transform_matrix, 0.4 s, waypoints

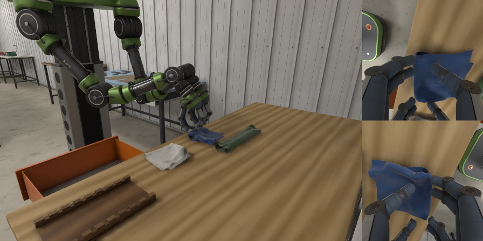R 620 142 915, 5 2 -100, -92 -39 -5, 24, tips 0 -21 145, 12 20 146, -12 20 147. L 593 233 914, 5 1 -100, 97 22 5, 24, tips 0 21 145, 12 -19 146, -12 -20 146. Base. Camera 1226 -561 1279, -65 68 -34, 73 69 -1
right matrix: 0.389 -0.920 0.046 0.620 -0.921 -0.389 0.018 0.142 0.001 -0.049 -0.999 0.915; gripper: 0.024; thumb: 0.000 -0.021 0.145; index: 0.012 0.020 0.146; middle: -0.012 0.020 0.147
left matrix: -0.225 0.973 0.051 0.593 0.974 0.224 0.009 0.233 -0.002 0.051 -0.999 0.914; gripper: 0.024; thumb: 0.000 0.021 0.145; index: 0.012 -0.019 0.146; middle: -0.012 -0.020 0.146
base: 0.000 0.000 0.000

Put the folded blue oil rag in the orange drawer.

right matrix: 0.389 -0.920 0.045 0.617 -0.921 -0.389 0.017 0.141 0.002 -0.049 -0.999 0.887; gripper: 0.028; thumb: 0.000 -0.023 0.145; index: 0.012 0.022 0.146; middle: -0.012 0.022 0.147
left matrix: -0.225 0.973 0.051 0.590 0.974 0.224 0.009 0.231 -0.003 0.051 -0.999 0.886; gripper: 0.028; thumb: 0.000 0.023 0.145; index: 0.012 -0.022 0.146; middle: -0.012 -0.022 0.146
